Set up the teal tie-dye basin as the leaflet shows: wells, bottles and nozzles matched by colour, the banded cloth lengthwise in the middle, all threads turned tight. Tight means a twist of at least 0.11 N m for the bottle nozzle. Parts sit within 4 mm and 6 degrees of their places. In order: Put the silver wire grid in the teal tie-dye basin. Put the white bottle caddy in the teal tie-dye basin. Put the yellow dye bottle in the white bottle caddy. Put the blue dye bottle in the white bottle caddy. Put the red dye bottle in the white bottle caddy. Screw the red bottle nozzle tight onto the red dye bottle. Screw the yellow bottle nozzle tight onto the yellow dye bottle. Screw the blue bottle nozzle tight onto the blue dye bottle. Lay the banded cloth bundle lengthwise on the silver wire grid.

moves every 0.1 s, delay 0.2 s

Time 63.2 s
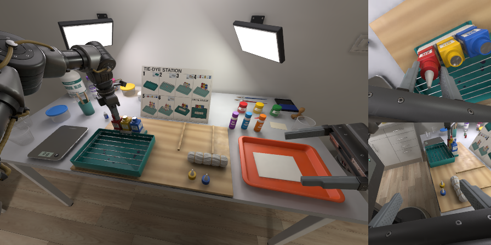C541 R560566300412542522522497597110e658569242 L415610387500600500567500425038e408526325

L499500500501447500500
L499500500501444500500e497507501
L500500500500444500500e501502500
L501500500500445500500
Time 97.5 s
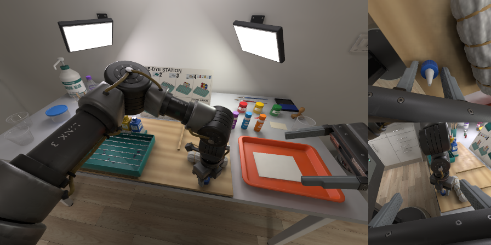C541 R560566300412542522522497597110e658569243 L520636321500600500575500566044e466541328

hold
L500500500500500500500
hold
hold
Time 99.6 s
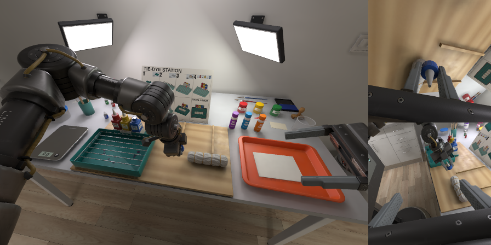C541 R560566300412542522522497597110e658569242 L493616346521590537495463593030e425533331

L457486534494465490500
L457487532492466492500
L458487529487467494500e483485490
L459488528483467496500e493481492
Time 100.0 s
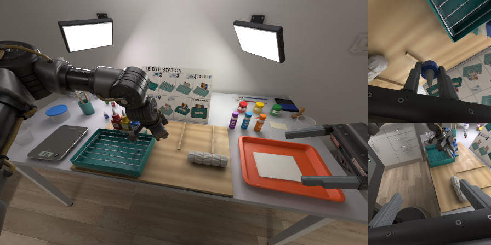C541 R560566300412542522522497597110e658569243 L474610361513590542443472577030e409531327

L462488525481469497500e504480495
L463489524480469498500e514479497
L462488525481468499500e522485501
L463488525484469500500e529492505
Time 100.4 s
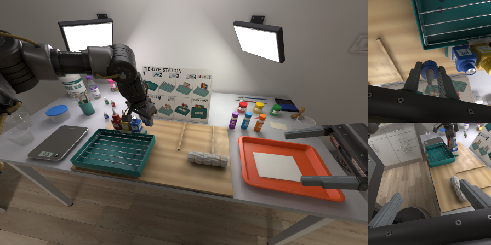C541 R560566300412542522522497597110e658569243 L456605372503598521411493545030e405524324

L468488523489478500500e527496505
L475490519494488501500e522500504
L486495510498495501500
hold
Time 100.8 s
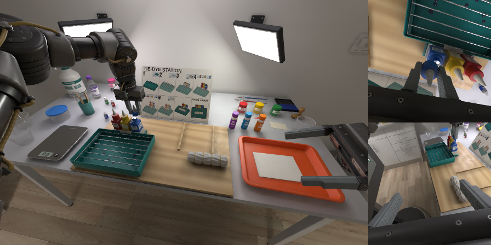C541 R560566300412542522522497597110e658569242 L441600382501600501400501509030e416520325

L499500500
L500500500
L500501500
L500508498
L500515496
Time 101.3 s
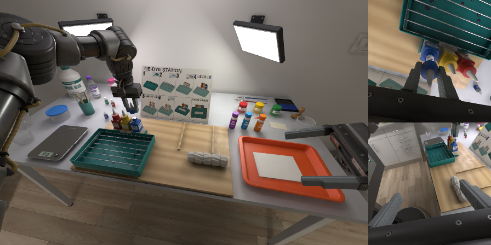C541 R560566300412542522522497597110e658569243 L439599384500600500400500506030e419520326

L500516497
L500513498
L500511499
L500509500
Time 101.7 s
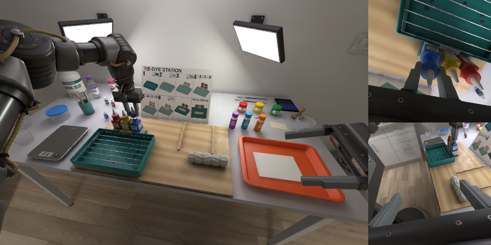C541 R560566300412542522522497597110e658569243 L439605383500600500400500507030e417523326

L500507500
L500505500
hold
hold
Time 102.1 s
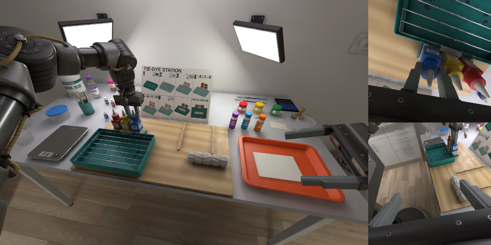C541 R560566300412542522522497597110e658569243 L439608383500600500400500507030e415525327

L500501500500523500500
L500501500500547500500e502490497
L500501500500556500500
L500502500500556500500e500498499
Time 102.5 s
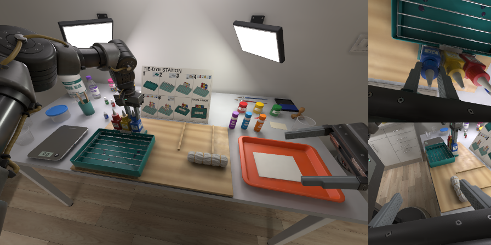C541 R560566300412542522522497597110e658569243 L439609383500600500404500529030e415525327

L500501500500556500500e497503500
L499501500500557500500
L499502500500556500500e500500501
L500501500500556501500e500502501
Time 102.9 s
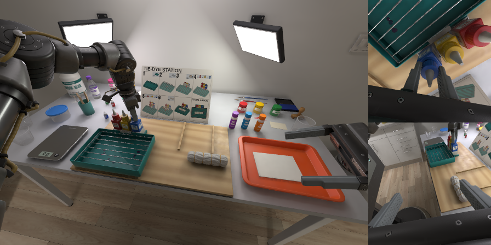C541 R560566300412542522522497597110e658569243 L439608383500600500448500586030e416523326

L500501501500556501500e500502501
L500502501500556500500e500502501
L500502500500555500500e498502500
L500502500500555500500e499501500
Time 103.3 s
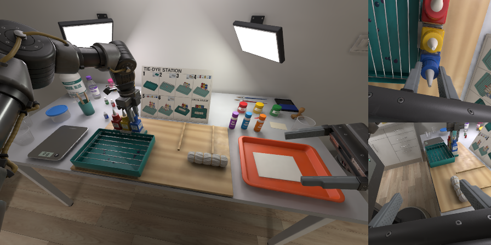C541 R560566300412542522522497597110e658569243 L439609383500600500540500592030e416523326

L500502501500555500500e500501501
L500502501500556501500e501501501
L500502500500556501500e500500500
L499502500500556500500e499500500
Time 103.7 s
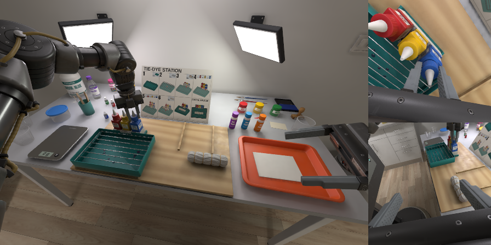C541 R560566300412542522522497597110e658569243 L439609383500600500595500532030e416523326

L499502501500556500500e498502500
L499502501500556500500e499503501
L500502501500556501500
L500502501500551501510e499501500
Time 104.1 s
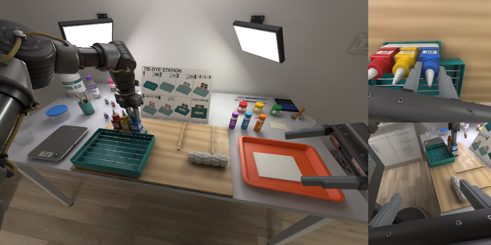C541 R560566300412542522522496597110e658569243 L439609383500600500587500451030e416523326

L500501501500532500508
L499502501
L499501500501502500500
L500499499501496500500
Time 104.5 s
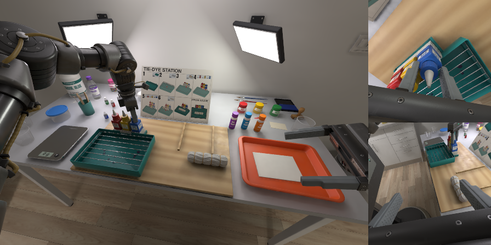C541 R560566300412542522522497597110e658569243 L439609383500600500545500411039e416523327

L500499500500476500500
L500500500500456500500
L500500500500446500500
L499500500500444500500e497506500
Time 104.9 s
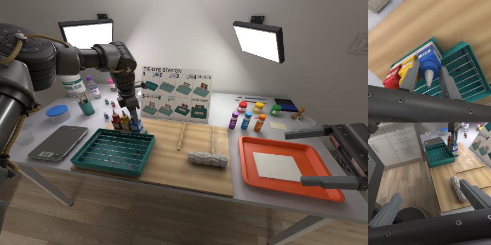C541 R560566300412542522522496597110e658569243 L439610383500600500564500423038e415524327

L500500500501444500500e499502500
L500499500501444500500e499500500
L500500500500444500500e500499499
L500500500500444499500e501499500
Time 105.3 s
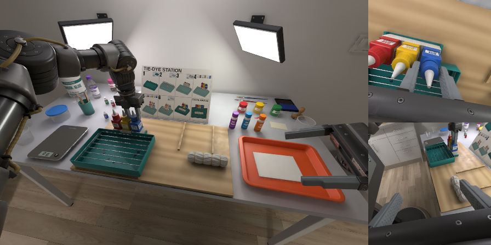C541 R560566300412542522522497597110e658569243 L439609383500600501600500495038e415527327

L500500500500444500500e500502500
L500500500500444500500e501500500
L500500500500445500500
L500499500501445500500e499500500
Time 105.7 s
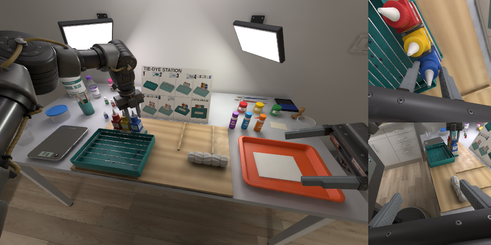C541 R560566300412542522522497597110e658569243 L439609383500600500570500571038e415527327

L500500500501444500500e500497499
L500500499500444499500e500498499
L500500499500445499500e499500500
L499500500500445500500e500500500
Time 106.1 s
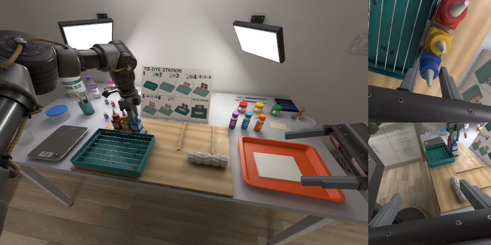C541 R560566300412542522522497597110e658569243 L439609383500600500494500600038e415527327

L499500500500444500500e500500500
L500500500500444500500e500500499
L500500500501445500500e500500500
L500500500501449500500
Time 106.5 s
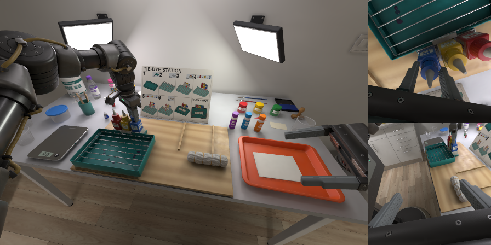C541 R560566300412542522522497597110e658569242 L439609383500600500421500562038e415527327

L500500500500468499500e499501500
L500500500
L500499499500498500500
L500499500500500500489
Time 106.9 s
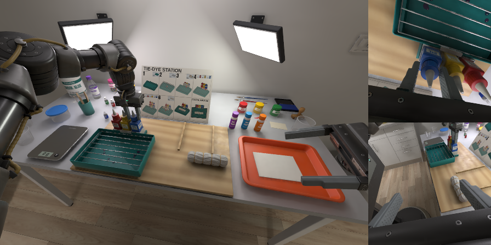C541 R560566300412542522522497597110e658569243 L439609383500600500400500507038e414527327

L500500500
hold
hold
hold
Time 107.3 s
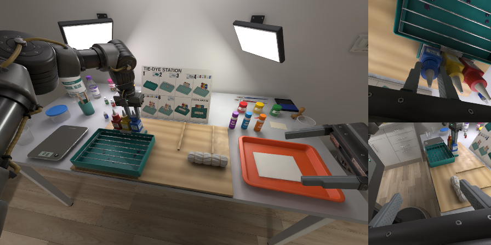C541 R560566300412542522522497597110e658569243 L439609383500600500400500507030e414527327

L500501500500500500496
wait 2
L500501500500523500500
L500501500500547501500
L500501500500555501500
L500501500500555501500
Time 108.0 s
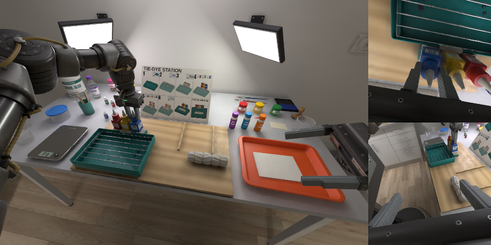C541 R560566300412542522522497597110e658569243 L439609383500600500405500530030e414526327

L500501500500555501500
L499501500500555501500e502498500
L499501501500556500500e499502501
L499501501500556500500e500501501
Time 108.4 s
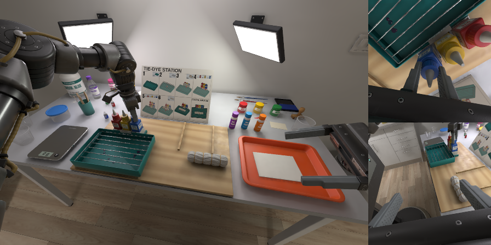C541 R560566300412542522522497597110e658569243 L439609383500600500458500591030e416523326

L499501501500555501500e500500500
L500501500501555501500e499502501
L500501500500556501500
L500501501500555500500e500500500
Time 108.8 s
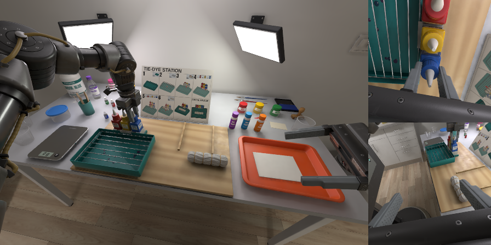C541 R560566300412542522522497597110e658569243 L439610383500600500540500592030e416523327

L500501501500555500500e498502500
L500501501500555500500e498502500
L500501501500556500500e499501500
L500501501500556500500e500500500
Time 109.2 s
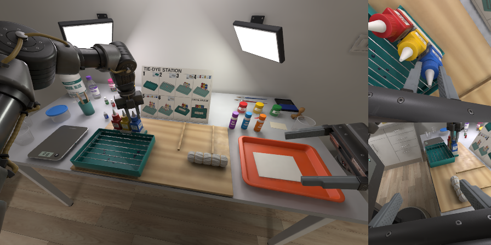C541 R560566300412542522522497597110e658569243 L439609383500600500595500532030e416523327

L500501500500555500500e499500500
L500501500500556500500e498500499
L500501501500555500500e499500499
L500501501500551500510e498502500
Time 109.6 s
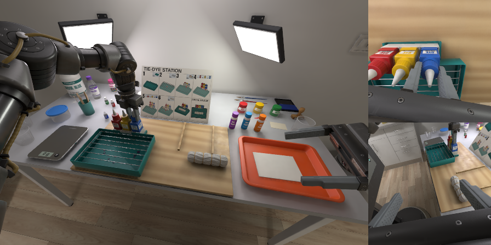C541 R560566300412542522522497597110e658569243 L439610383500600500587500451030e416523327

L500501501500532500508
L500501500500511500500
hold
L500499500501496500500
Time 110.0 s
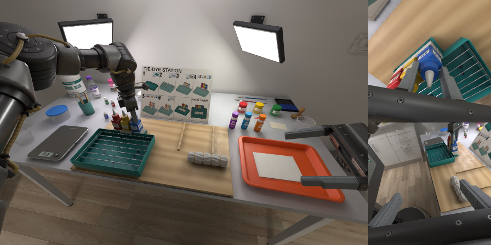C541 R560566300412542522522497597110e658569242 L439610383500600500544500410040e416524327

L499499500501477500500
L499500500500456500500
L500500500500446499500
L500500500500445500500e498507501
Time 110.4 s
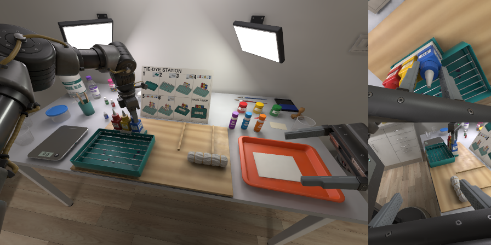C541 R560566300412542522522497597110e658569243 L439610383500600501564501423038e415524327

L500500500500445500500e501501500
L501500499500444500500e501500500
L500499499500444500500e500500500
L499500500500444500500e501499500
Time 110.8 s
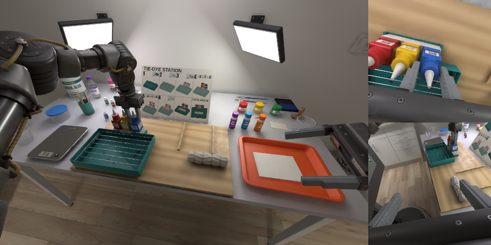C541 R560566300412542522522497597110e658569243 L439610383500600500599500485038e415527327

L500500500501445500500
L500500500501445500500e499500500
L500500500500444499500e501497499
L500500500500445499500
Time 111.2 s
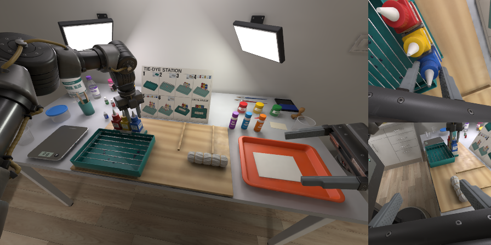C541 R560566300412542522522497597110e658569242 L439610383500600501570500571038e414528328

L500500500500444500500e501500500
L500500500500445500500
L500499500500444500500e500499499
L500500499500445499500e500497499
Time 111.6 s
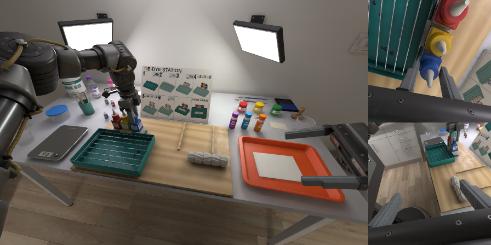C541 R560566300412542522522497597110e658569243 L439610383500600500505500600038e414527327

L500500499501444500500e498499499
L500500500501444500500e499501500
L500500500500444499500e501499500
L500500500500448499500
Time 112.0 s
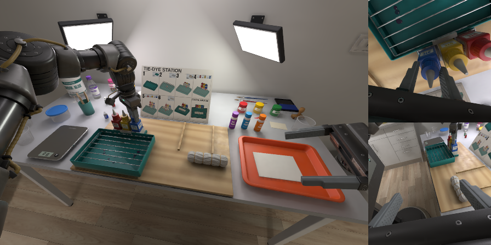C541 R560566300412542522522497597110e658569243 L439610383499600501422499562038e414527327

L500499500500468500500
hold
L500500500500499500500
L500500500500500500488
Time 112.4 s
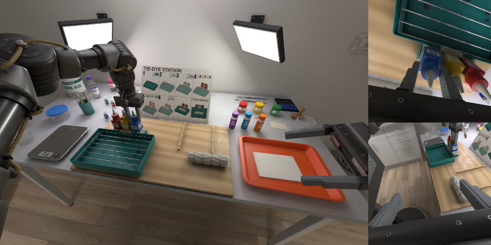C541 R560566300412542522522497597110e658569243 L439609383500600500400500507038e414528328

hold
hold
hold
hold
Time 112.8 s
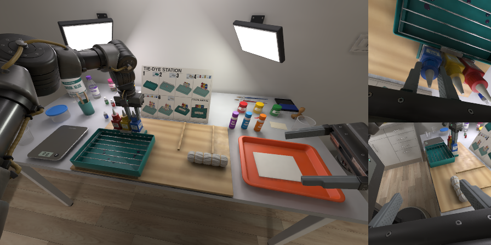C541 R560566300412542522522497597110e658569243 L439610383500600500400500507030e414528328

hold
L499500500500523500500e501493498
L499501500500546500500
L500501500500555500500
L500500500500555501500
L500500500500556501500
